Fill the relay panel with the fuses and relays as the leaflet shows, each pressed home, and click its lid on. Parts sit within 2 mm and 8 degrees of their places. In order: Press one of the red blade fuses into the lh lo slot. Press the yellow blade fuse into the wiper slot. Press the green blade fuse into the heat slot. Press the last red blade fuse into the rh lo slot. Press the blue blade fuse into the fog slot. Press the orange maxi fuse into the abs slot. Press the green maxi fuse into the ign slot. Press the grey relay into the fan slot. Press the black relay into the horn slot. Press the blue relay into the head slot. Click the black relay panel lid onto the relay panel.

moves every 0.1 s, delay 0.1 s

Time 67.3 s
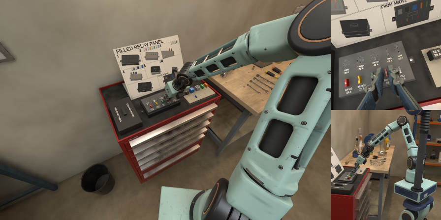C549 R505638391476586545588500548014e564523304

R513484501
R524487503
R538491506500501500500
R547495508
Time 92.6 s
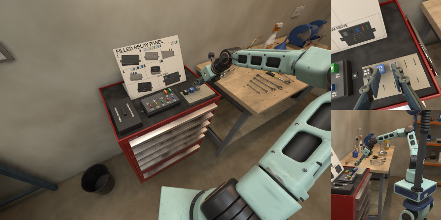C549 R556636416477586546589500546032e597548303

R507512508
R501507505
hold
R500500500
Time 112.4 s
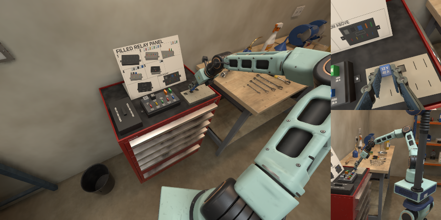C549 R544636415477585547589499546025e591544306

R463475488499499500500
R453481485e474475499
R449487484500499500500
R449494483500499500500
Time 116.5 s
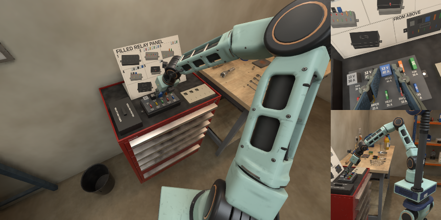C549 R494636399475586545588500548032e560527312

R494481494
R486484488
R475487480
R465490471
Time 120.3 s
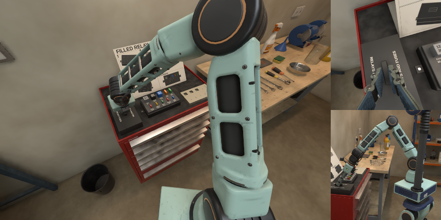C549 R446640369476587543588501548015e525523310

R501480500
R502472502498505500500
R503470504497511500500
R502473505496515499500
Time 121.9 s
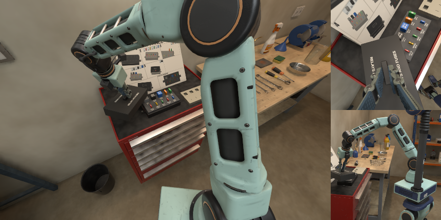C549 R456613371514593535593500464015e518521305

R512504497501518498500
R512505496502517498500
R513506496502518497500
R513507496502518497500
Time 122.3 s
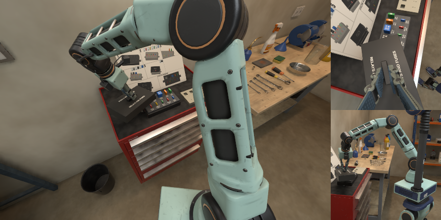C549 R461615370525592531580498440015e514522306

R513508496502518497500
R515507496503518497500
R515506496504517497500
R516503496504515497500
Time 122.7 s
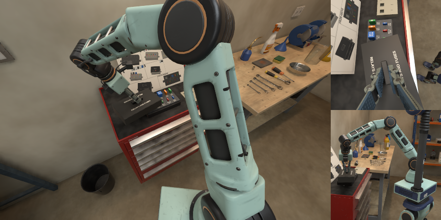C549 R467619368537589526561498421015e511524307

R515500498503513497500
R509499499502508498500
hold
hold
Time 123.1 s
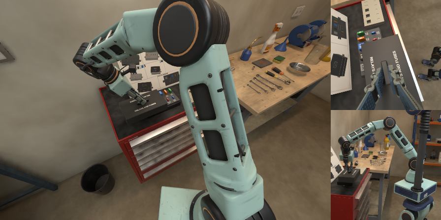C549 R472619367544587524548500412015e510524307

R500499500500500500500
R501499501
R506499507
R512499516
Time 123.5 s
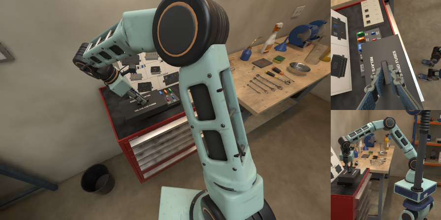C549 R472619368544587524548500412015e511524307

R520497526
R525496534
R528496538501500501500
R529497538
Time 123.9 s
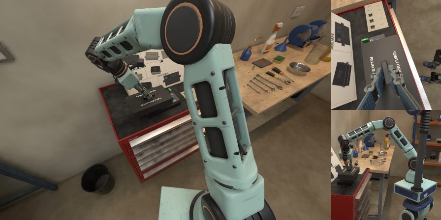C549 R482618380544587523548499412015e515526311

R525501533501499500500
R519507525
R510513514
R504516505
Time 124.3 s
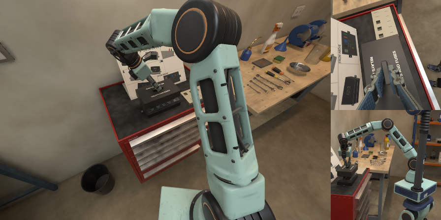C549 R492619392543587524548500412015e518529315

R501517501
R500516500
R499515500e501506506
R500514499
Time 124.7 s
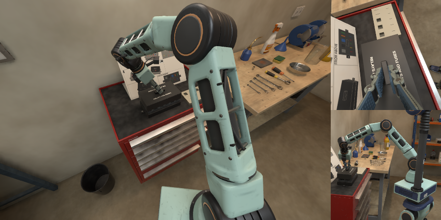C549 R492627393543587525548501413015e518531318

R500508500
hold
hold
hold
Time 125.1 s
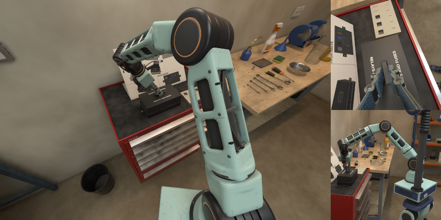C549 R492630393544587524549500413015e518532319

hold
R500502500
R500505500
R500508500
R499508500
R499510500
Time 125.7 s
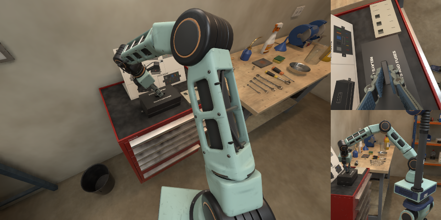C549 R492631393544587525548501412015e517533320

R499513500
hold
hold
hold
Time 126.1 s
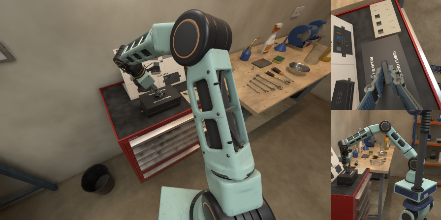C549 R492631394544586525548501412015e517533320

R499506500
R499501500499500500520
R499500500
hold
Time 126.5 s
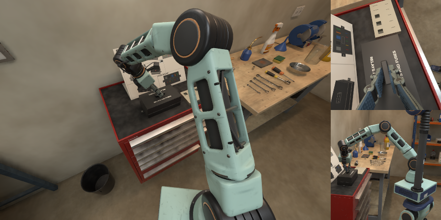C549 R492631393544587524548500413025e517532319

hold
R501498500500500501509
R500491500
R500482499500500500524
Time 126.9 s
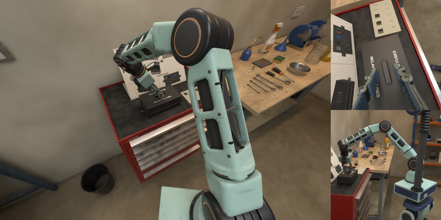C549 R492630393543587524548500413045e518532318

R501471496
R503463492500500500534
R506458484
R508459476500500499523
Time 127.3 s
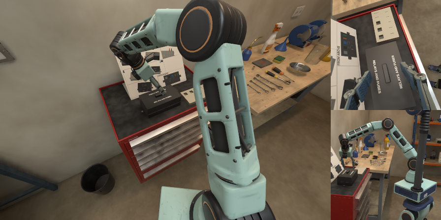C549 R493615389543587525549501413085e521525311

R509463469
R511470466
R511479468
R509487473
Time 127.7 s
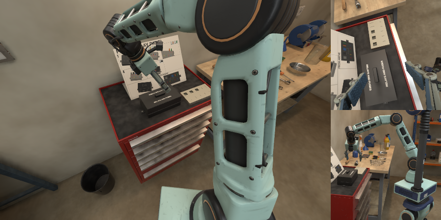C549 R498601376543587525549501413100e525514297

R505494484
hold
R500501500
hold
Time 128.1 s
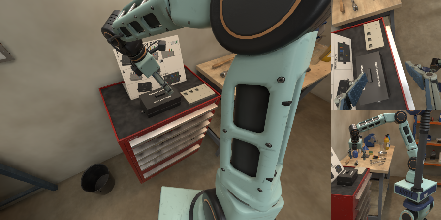C549 R499600371543587525549501413100e526512293

hold
hold
hold
hold
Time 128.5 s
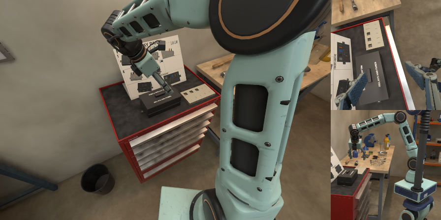C549 R499600371543587524548500412100e526512293

hold
hold
hold
hold
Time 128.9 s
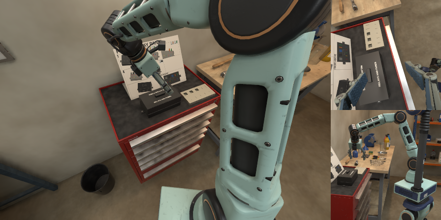C549 R499600371543587524548500412100e526512293

done
